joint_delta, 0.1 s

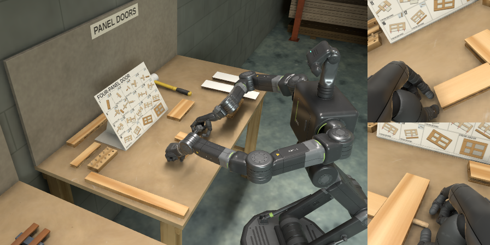R joints 63 54 -71 121 30 -76 111, 510 -191 12, 26 38 -89, 82 -57 0, 14, tips 18 27 106, 17 68 108, 7 44 74, -10 40 66, -21 39 60. L joints 86 16 -90 59 98 -46 9, 625 -18 16, -18 -25 -95, -82 57 0, 4, tips 15 -33 125, 16 -60 126, 7 -44 74, -10 -40 66, -22 -39 59. Torso joints 269. Base. Camera 699 1261 1100, -6 -82 -57, -100 7 1

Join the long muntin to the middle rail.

R517517518520533483487501i500500500m500500500r500500500l500499499 L500501502497502498495501t500499500i500500500m500500500r500500500l501501500 B500500500
